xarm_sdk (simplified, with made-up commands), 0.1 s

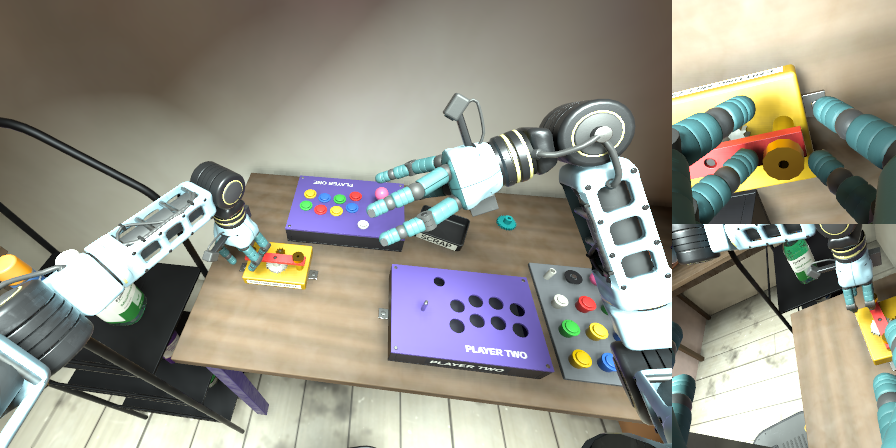R 403 -110 380, 7 89 -45, 85 -29 -44, 112, tips 19 -66 131, 19 66 131, -19 66 131, -19 -66 131. L 549 143 83, 0 0 -100, 47 88 0, 32, tips 19 24 131, 19 -24 131, -19 -24 131, -19 24 131. Base. Head -7 50. Camera 130 -10 681, 63 -8 -77, -12 -99 0
right.set_servo_cartesian([403.3, -109.6, 380.0, -136.0, -50.9, 34.4])
right.set_gripper_position(850)
right.move_thumb(18.6, -65.8, 131.2)
right.move_index(18.6, 65.7, 131.2)
right.move_middle(-18.6, 65.7, 131.2)
right.move_ring(-18.6, -65.7, 131.2)
left.set_servo_cartesian([549.3, 143.3, 82.8, 179.8, 0.0, 152.1])
left.set_gripper_position(245)
left.move_thumb(18.6, 24.2, 131.3)
left.move_index(18.6, -24.1, 131.2)
left.move_middle(-18.6, -24.1, 131.4)
left.move_ring(-18.6, 23.6, 130.6)
base.move(0.0, 0.0, 0.0)
head.move(-6.9, 50.3)

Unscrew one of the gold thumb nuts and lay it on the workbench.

right.set_servo_cartesian([403.3, -109.5, 379.9, -136.1, -50.8, 34.4])
left.set_servo_cartesian([557.6, 152.1, 83.2, 179.9, 0.0, 114.1])
left.move_index(18.6, -24.2, 131.2)
left.move_middle(-18.6, -24.0, 131.4)
left.move_ring(-18.6, 23.2, 130.4)
base.move(0.0, -0.2, 0.0)
